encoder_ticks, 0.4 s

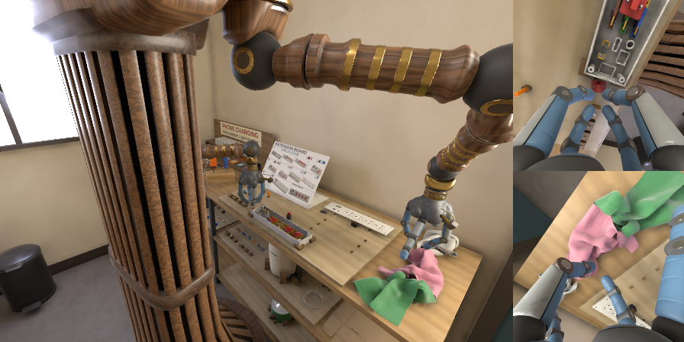R joints 82 89 -128 93 86 -52 -64, 502 -648 132, 0 0 -100, 22 97 0, 23, tips 0 -21 179, 146 0 158, 0 21 179, -142 0 161. L joints 62 35 -114 115 32 -97 114, 447 83 66, 0 0 -100, -61 -79 0, 28, tips 0 24 179, 24 0 179, 0 -24 179, -24 0 179. Torso joints 510. Camera -393 -626 677, 72 58 -37, 63 -78 0
2984,3056,594,3110,3022,1453,1319,23,0,-21,179,146,0,158,0,21,179,-142,0,161,2754,2446,747,3354,2408,940,3342,28,0,24,179,24,0,179,0,-24,179,-24,0,179,510

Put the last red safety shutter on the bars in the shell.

2984,3055,594,3109,3022,1453,1319,23,0,-22,179,145,0,158,0,21,179,-147,0,156,2755,2444,725,3316,2397,982,3337,28,0,24,179,24,0,179,0,-24,179,-24,0,179,510
